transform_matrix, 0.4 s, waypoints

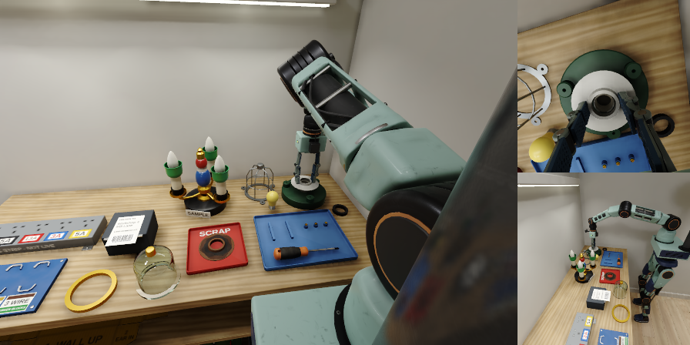R 675 -114 88, 0 0 -100, 1 -100 0, 51. Base. Camera -87 187 580, 85 -13 -51, -14 -99 2
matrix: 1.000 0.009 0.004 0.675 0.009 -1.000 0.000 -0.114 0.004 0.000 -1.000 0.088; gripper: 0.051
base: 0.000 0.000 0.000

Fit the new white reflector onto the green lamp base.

matrix: 1.000 0.008 0.001 0.676 0.008 -1.000 0.004 -0.114 0.001 -0.004 -1.000 0.078; gripper: 0.047
